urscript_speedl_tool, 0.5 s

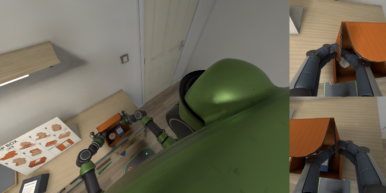R -197 817 330, -53 74 42, 67 6 74, 0, tips 0 -8 144, 12 7 145, -12 7 146. L -359 818 195, -32 74 60, 85 -6 53, 0, tips 0 8 145, 12 -7 146, -12 -6 146. Base. Camera 1778, 0 82 57, 100 0 0

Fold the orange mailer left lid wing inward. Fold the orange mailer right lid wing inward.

speedl(in_tool([-0.050, -0.014, -0.001, -0.09, 0.52, 0.19]), a=5) # right
rq_move(254) # right
set_thumb([0.000, 0.000, 0.000]) # right
set_index([0.000, 0.000, 0.000]) # right
set_middle([0.000, 0.002, 0.002]) # right
speedl(in_tool([-0.050, 0.014, -0.001, 0.11, 0.52, -0.21]), a=5) # left
rq_move(255) # left
set_thumb([0.000, 0.000, 0.000]) # left
set_index([0.000, 0.000, 0.000]) # left
set_middle([0.000, -0.003, 0.001]) # left
set_base([0.000, 0.000, 0.000])
